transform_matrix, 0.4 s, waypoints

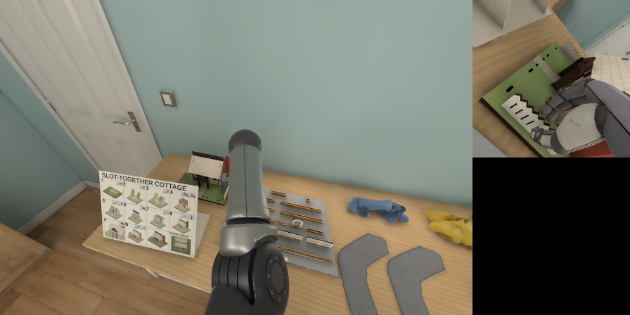R 265 -580 50, 5 4 -100, 100 0 5, 18, tips 13 24 104, 20 54 105, 6 54 105, -8 34 56. Base. Head -75 40. Camera 72 -86 711, 20 -74 -64, -96 -27 0
matrix: 0.000 0.998 0.055 0.265 0.999 -0.002 0.039 -0.580 0.039 0.055 -0.998 0.050; gripper: 0.018; thumb: 0.013 0.024 0.104; index: 0.020 0.054 0.105; middle: 0.006 0.054 0.105; ring: -0.008 0.034 0.056
base: 0.000 0.000 0.000
head: -1.301 0.698

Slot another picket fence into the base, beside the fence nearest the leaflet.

matrix: -0.063 0.997 0.053 0.261 0.997 0.060 0.043 -0.577 0.040 0.055 -0.998 0.094; middle: 0.007 0.055 0.105; ring: -0.008 0.034 0.055
head: -1.299 0.699
